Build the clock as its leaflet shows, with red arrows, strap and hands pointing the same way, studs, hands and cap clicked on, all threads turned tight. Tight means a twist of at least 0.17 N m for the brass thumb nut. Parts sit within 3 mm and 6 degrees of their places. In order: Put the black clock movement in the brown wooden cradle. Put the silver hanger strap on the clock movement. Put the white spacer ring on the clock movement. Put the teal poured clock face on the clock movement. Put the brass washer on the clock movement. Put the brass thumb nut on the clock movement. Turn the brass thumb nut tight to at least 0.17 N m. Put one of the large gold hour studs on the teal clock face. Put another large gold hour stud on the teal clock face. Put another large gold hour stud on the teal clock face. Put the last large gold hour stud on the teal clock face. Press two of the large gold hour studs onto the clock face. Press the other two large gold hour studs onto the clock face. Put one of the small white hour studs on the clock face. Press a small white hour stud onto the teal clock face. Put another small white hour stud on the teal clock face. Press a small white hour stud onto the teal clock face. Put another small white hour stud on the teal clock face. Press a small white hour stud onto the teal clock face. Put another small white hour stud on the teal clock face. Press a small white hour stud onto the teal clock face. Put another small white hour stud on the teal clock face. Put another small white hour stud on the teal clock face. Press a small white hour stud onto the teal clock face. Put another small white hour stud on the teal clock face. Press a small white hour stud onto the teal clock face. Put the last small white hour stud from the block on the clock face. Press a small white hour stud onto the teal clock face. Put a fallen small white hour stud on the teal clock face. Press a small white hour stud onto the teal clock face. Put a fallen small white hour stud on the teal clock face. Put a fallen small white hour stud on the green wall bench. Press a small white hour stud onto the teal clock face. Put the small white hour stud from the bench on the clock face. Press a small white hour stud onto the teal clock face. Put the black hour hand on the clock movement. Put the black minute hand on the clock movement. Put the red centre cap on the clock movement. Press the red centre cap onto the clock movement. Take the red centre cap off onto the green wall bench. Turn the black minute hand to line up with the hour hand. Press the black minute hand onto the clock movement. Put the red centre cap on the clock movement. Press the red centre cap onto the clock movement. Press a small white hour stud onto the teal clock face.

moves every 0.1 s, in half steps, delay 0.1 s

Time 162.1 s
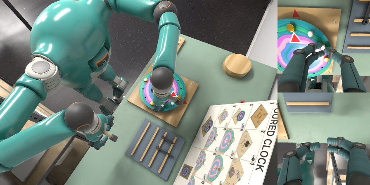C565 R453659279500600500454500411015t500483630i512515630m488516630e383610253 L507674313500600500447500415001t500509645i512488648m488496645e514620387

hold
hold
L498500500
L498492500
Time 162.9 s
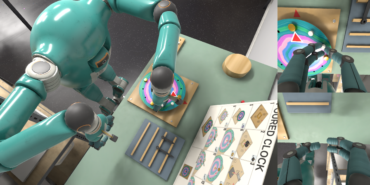C565 R453660279500600500454500411015t500483630i512515630m488516630e383610253 L507672313500600500447500415002t500510645i512488647m488495645e514619387

hold
hold
hold
L502506500
L504514500500498500500
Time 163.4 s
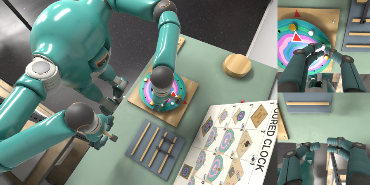C565 R453660279500600500454500411015t500483630i512515630m488516630e383610253 L507672313500600500447500415002t500511646i512488647m488495645e514619387

L504516500
L502512500
L500508500
hold
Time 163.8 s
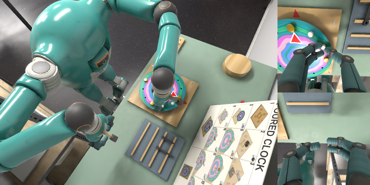C565 R453660279500600500454500411015t500483630i512515630m488516630e383610253 L508674313500600500447500415002t500511646i512488647m488495645e514620387

L502502500
hold
hold
Lt500497499i500506498
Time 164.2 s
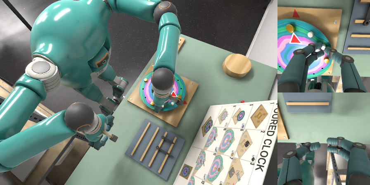C565 R453660279500600500454500411015t500483630i512515630m488516630e383610253 L508674313500600500447500415002t500511646i512488647m488495645e514620387

Lt500499499i500502499
Lt500501500i500499500m500499500
Lt500502500i500498500m500497500
Lt500503500i500497500m500496500
Lt500504500i500496500m500495500
